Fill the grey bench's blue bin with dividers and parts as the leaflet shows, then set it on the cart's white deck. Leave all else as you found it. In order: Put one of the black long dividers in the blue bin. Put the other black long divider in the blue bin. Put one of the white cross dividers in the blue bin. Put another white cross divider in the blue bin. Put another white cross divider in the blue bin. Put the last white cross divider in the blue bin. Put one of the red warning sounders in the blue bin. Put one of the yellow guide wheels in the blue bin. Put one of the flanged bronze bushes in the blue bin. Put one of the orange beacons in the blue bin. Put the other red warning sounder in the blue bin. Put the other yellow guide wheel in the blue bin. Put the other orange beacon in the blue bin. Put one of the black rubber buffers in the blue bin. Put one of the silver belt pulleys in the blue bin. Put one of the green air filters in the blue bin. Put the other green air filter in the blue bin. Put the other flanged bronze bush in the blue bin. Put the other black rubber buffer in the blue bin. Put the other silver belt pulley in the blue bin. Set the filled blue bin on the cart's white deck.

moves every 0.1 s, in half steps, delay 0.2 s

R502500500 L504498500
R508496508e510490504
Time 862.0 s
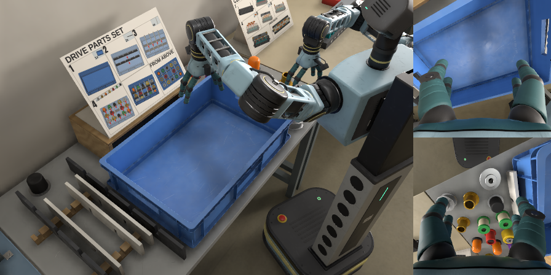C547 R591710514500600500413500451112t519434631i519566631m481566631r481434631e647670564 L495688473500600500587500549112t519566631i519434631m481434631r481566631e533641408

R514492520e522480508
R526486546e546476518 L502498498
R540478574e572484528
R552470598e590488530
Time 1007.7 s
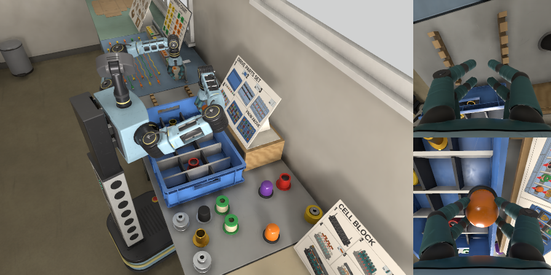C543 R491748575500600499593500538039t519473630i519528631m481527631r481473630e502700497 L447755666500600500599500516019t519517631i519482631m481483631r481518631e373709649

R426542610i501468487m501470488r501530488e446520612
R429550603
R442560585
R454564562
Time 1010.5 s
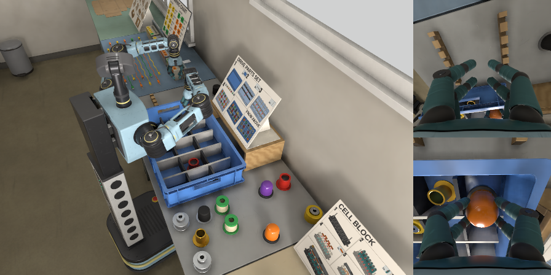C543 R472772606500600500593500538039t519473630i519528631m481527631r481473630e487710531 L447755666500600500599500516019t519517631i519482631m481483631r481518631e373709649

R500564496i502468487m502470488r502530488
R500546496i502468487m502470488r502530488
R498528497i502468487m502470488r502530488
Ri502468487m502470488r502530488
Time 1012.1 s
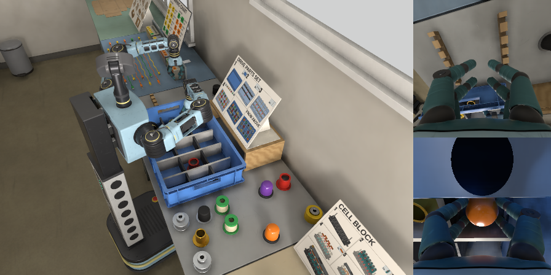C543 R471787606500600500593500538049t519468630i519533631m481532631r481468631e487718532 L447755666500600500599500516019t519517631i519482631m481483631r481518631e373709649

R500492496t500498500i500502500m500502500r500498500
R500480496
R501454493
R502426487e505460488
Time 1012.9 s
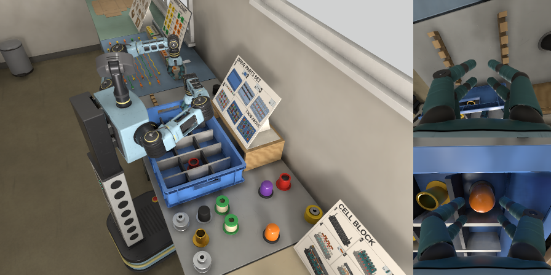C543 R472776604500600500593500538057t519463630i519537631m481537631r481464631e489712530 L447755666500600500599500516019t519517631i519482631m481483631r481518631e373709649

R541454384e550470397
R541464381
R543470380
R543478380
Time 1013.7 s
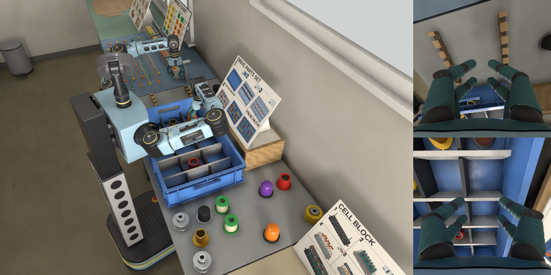C543 R486760566500600501593499538057t519463630i519537631m481537631r481464631e505704489 L447755665500600500599500516019t519517631i519482631m481483631r481518631e373709649

R504522479
hold
hold
hold
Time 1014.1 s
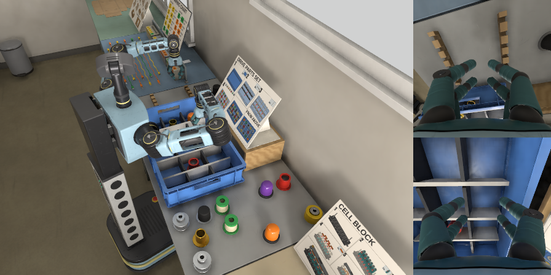C543 R488764559500600500593500538057t519463630i519537631m481537631r481464631e505705484 L447755665500600500599500516019t519517631i519482631m481483631r481518631e373709649

hold
B499497503
B495489510
R500500496 B491478521
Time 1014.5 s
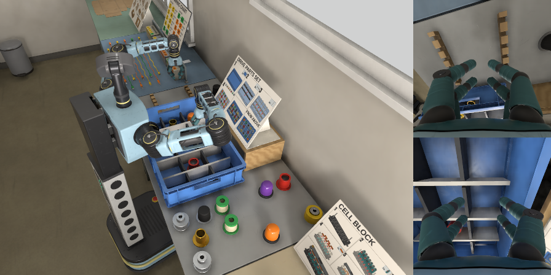C543 R488765559500600500593500538057t519463630i519537631m481537631r481464631e505706484 L447755665500600500599500516019t519517631i519482631m481483631r481518631e373709649

B486467533
B482457542
B480449549
B478444554
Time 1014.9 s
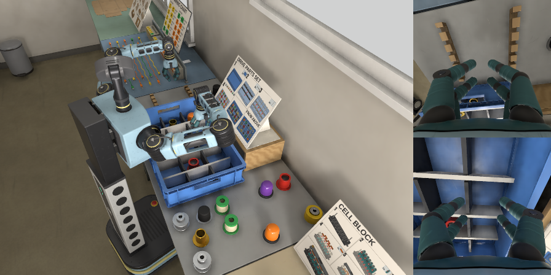C543 R488765553500600500589500546057t519463630i519537631m481537631r481464631e512706480 L437755656500600500597500525019t519517631i519482631m481483631r481518631e364709632

B477442556
B477442556
B479444554
B480449550
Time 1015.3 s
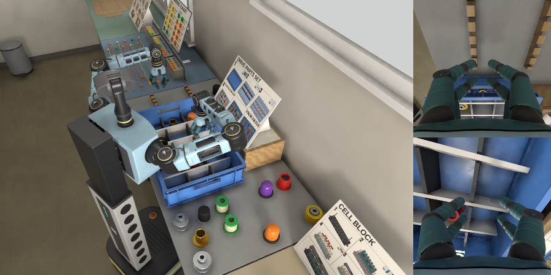C543 R488765544500600500581500559057t519463630i519537631m481537631r481464631e521706476 L423755638500600500592500539019t519517631i519482631m481483631r481518631e355709609

B482456543
B486466534
B490476523
B495488512
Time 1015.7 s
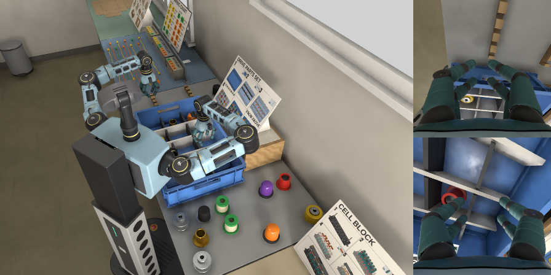C543 R490765535500600500572500570057t519463630i519537631m481537631r481464631e532706473 L412755619500600500586500552019t519517631i519482631m481483631r481518631e349709579

hold
hold
hold
hold
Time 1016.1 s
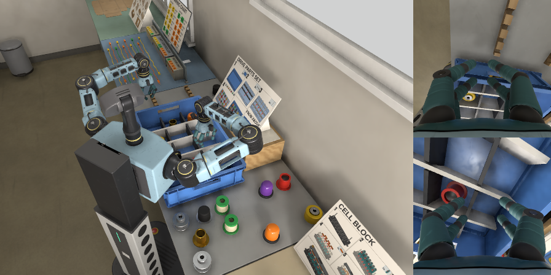C543 R490765534500600500569500572057t519463630i519537631m481537631r481464631e536706473 L410755615500600500584500554019t519517631i519482631m481483631r481518631e348709570

hold
hold
hold
hold
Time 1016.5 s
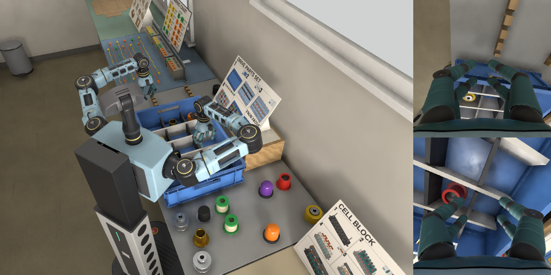C543 R490765534500600500569500572057t519463630i519537631m481537631r481464631e536706473 L409755615500600500584500554019t519517631i519482631m481483631r481518631e348709570

hold
hold
R505486493i500501500m500501500r500499500
R515476485500502500500
R539470467500508500500
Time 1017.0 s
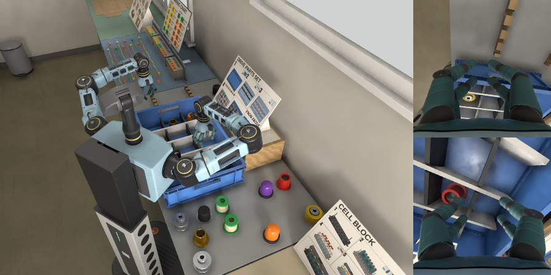C543 R490765534500600500569500572057t519463630i519537631m481537631r481464631e536706473 L409755615500600500584500554019t519517631i519482631m481483631r481518631e348709570

R566472445500512500500
R587480426500516500500
R598490418500516500500
R604496415500518500500
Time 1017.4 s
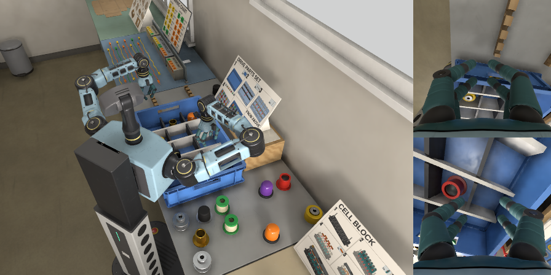C543 R496760530500600500572500570058t519463630i519537631m481537631r481463631e539705465 L409755615500600500584500554019t519517631i519482631m481483631r481518631e348709570

R607498417497518499500e509526385
R609498421497518499500
R613498428497516499500
R617500439499516498500
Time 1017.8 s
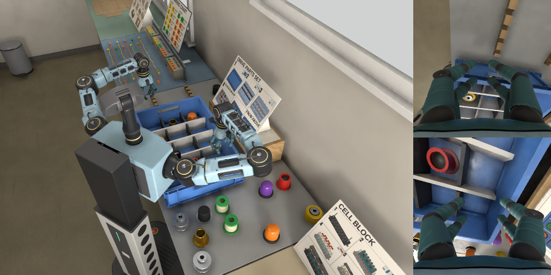C543 R514759515499600501579500562058t519463630i519537631m481537631r481463631e543710444 L409755615500600500584500554019t519517631i519482631m481483631r481518631e348709570

R623500450499514498500
R627502457499514498500
R630504462499514498500
R629508465498512497500
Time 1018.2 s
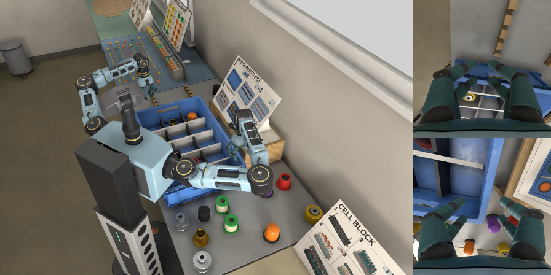C543 R537759504499600501585500553058t519463630i519537631m481537631r481463631e541716427 L409755615500600500584500554019t519517631i519482631m481483631r481518631e348709570

R630512467498512497500
R628518468499512498500
R627526468499512498500
R622540469501512497500
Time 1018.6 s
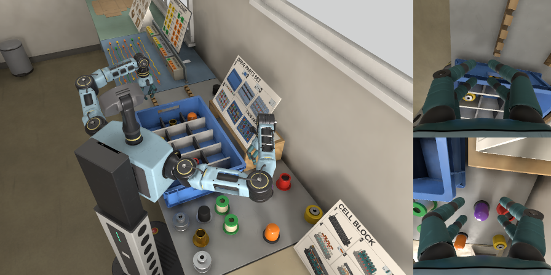C543 R557760498499600500588501547058t519463630i519537631m481537631r481463631e540718424 L409755615500600500584500554019t519517631i519482631m481483631r481518631e348709570

R611552470500510496500e504500520
R588562476500508496500e504498520
R561564482500506496500
R535554489
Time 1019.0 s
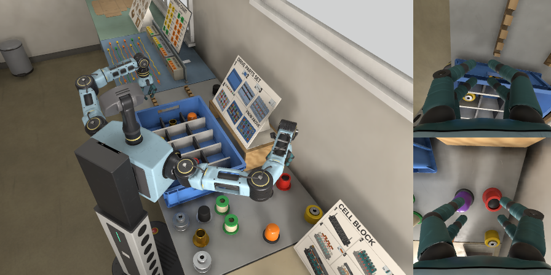C543 R580768493498600500591502540058t519463630i519537631m481537631r481463631e541718428 L410755615500600500584500554019t519517631i519482631m481483631r481518631e348709570

R517540493
R505522497
hold
R499502498
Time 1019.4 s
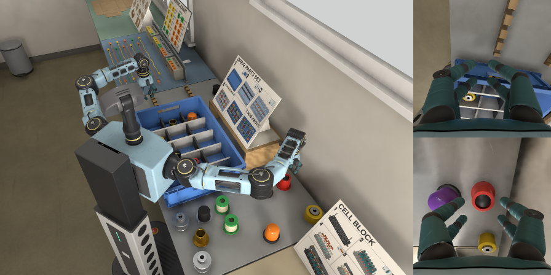C543 R587777491499600500592501538058t519463630i519537631m481537631r481463631e541719429 L410755615500600500584500554019t519517631i519482631m481483631r481518631e348709570

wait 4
R497498499
R496498500
hold
R497498502
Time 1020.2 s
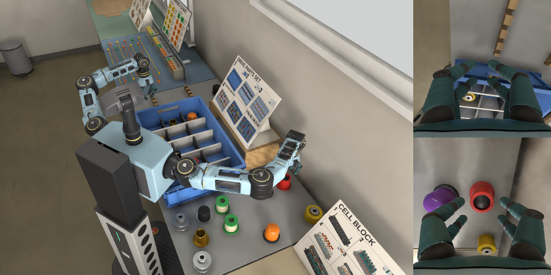C543 R587778491500600500592500539058t519463630i519537631m481537631r481463631e541719429 L410755615500600500584500554019t519517631i519482631m481483631r481518631e348709570

hold
hold
hold
R498510497
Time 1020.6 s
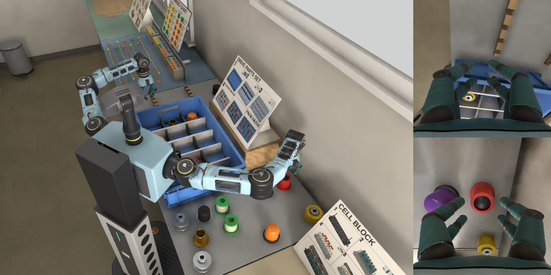C543 R587778491500600500592500539058t519463630i519537631m481537631r481463631e541719429 L410755615500600500584500554019t519517631i519482631m481483631r481518631e348709570

R498524497
R500540496
R500550496
R498546497
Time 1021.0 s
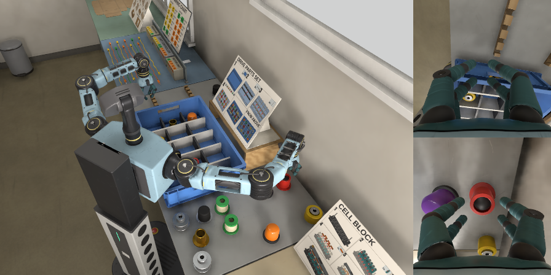C543 R587781491500600500592500539058t519463630i519537631m481537631r481463631e541720429 L409755615500600500584500554019t519517631i519482631m481483631r481518631e348709570

R498534497
hold
hold
hold
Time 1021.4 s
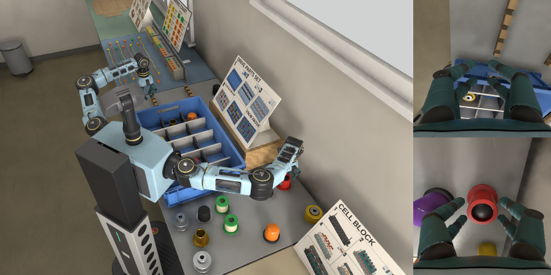C543 R587788491500600500592500538058t519463630i519537631m481537631r481463631e542721430 L410755615500600500584500554019t519517631i519482631m481483631r481518631e348709570

hold
R497502499t500512500i500488500m500488500r500512500
hold
R497502499t500512500i500488500m500488500r500512500
R499500498t500501501i500497500m500497500r500503500
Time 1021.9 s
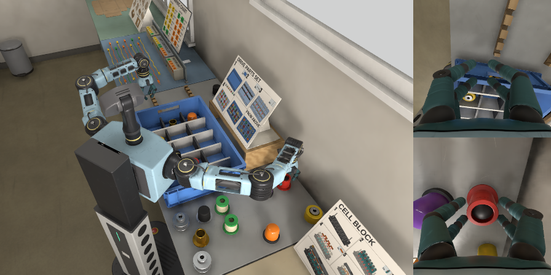C543 R587789491500600500592500538049t519468631i519533631m481533631r481467631e542721429 L409755615500600500584500554019t519517631i519482631m481483631r481518631e348709570

Rt500508498i500486496m500486496r500513496
Rt500517495i500473491m500473491r500525491
Rt500522492i500467487m500467487r500532487
R497496499
R497482499
R497462499t499519493
